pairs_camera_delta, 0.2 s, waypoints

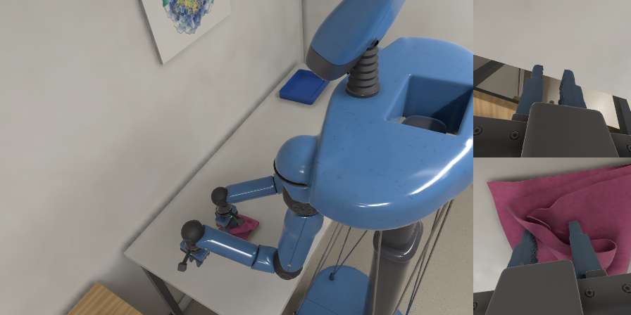R -25 311 1541, 16 72 68, 51 -65 57, 40. L -149 381 1330, -4 63 77, 84 44 -32, 23. Base. Camera 2086, -16 -72 -68

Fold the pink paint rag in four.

R: position x=+3 y=+2 z=-3 rotation rx=-1.3 ry=-1.2 rz=-0.6 | L: position x=+0 y=+0 z=+0 | base forward=+0 left=+0 turn_left=+0.0
